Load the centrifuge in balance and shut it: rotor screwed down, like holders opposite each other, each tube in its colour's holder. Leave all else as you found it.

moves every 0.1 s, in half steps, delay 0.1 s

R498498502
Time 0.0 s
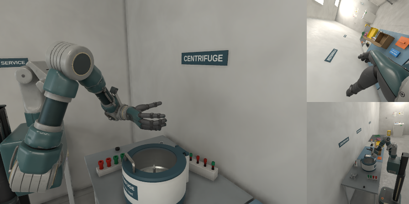C515 R509548405598483502505519402096t515488623i521606624m504606625r487607622l472604602e444501375

hold
Ri501500500r500489501l500498501
R496500501i502500500m501500500r500458494l502476507
Ri502500500m502500500r502437467l506446496
Rm502500500r503450448l507440468
Rl505462455
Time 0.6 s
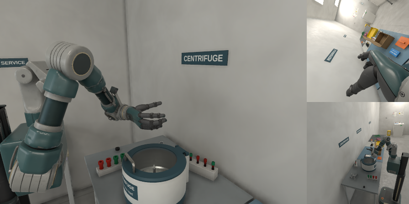C515 R508548405598482502505519402096t515488623i523605624m505606625r489549602l476561605e444501375

Rl501489465
Rl500500486
Rr500501495l500501494
R498496502
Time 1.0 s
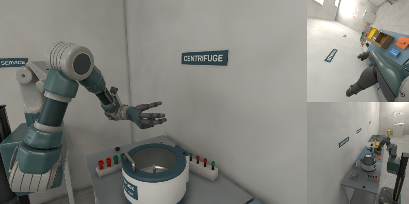C515 R508548405598483502505519402096t515488623i523606624m506606625r490539570l478538562e444501375

R498490502e500492500
R496482501e502482502
R496474501e502474502
R498468502e502468502
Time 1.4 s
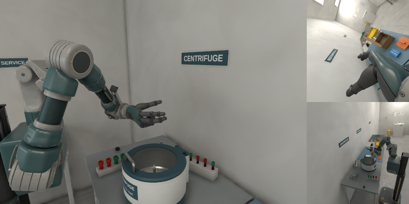C515 R508546405598482502505519402096t515488623i523606624m506606625r490540566l479539560e444497375

R498460502e500462500
R496450501e498458498
R496446501e497456493
R498450502e499456496
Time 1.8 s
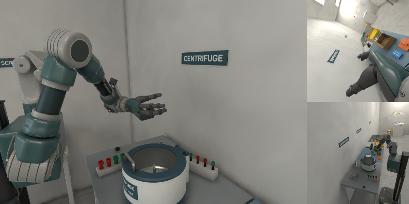C515 R508537405598482502505519402096t515488623i523606624m506606625r490540566l479539560e443489374

R498456502e502458500
R498460502e504458503
R498458502e502458502
R496456501e500458500
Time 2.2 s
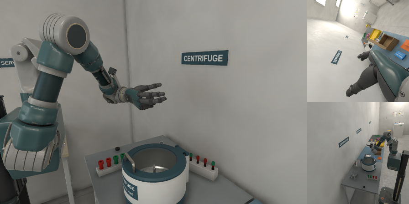C515 R509527405598483502505519402096t515488623i523606624m506606625r490540566l479539560e443480374

R496458501e502458500
R496458501e502458500
R498458502e502458502
R498454502e500458500
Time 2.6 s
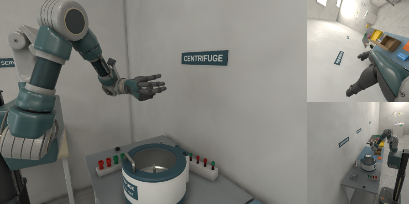C515 R508518405598483502505519402096t515488623i523606624m506606625r490540566l479539560e443471374

R496456501e500458500
R496458501e502458500
R496456501e502458500
R498456502e502458502
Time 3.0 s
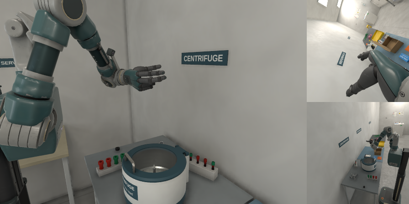C515 R508509405598483502505519402096t515488623i523606624m506606625r490540566l479539560e443462374

R498456502e500456500
R496458501e502458502
R496456501e500458500
R496458501e502458502
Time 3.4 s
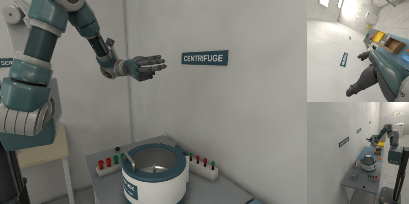C515 R508500405598483502505519402096t515488623i523606624m506606625r490540566l479539560e443453374

R498456502e502458502
R498458502e502458502
R496458501e502458500
R496456501e502458500
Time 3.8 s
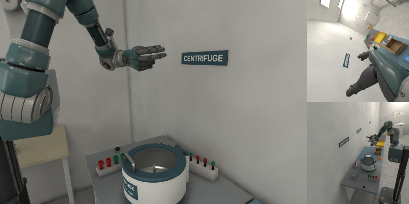C515 R509491405598483502505519402096t515488623i523606624m506606625r490540566l479539560e443444374

R496454501e502458500
R498456502e502458502
R496456501e500458502
R496456501e500458502
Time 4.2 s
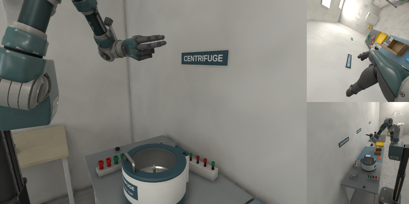C515 R509482405598483502505519402096t515488623i523606624m506606625r490540566l479539560e443435374

R496458501e502458502
R496464501e505460505
R498470502e507464509
R497478504e505474507
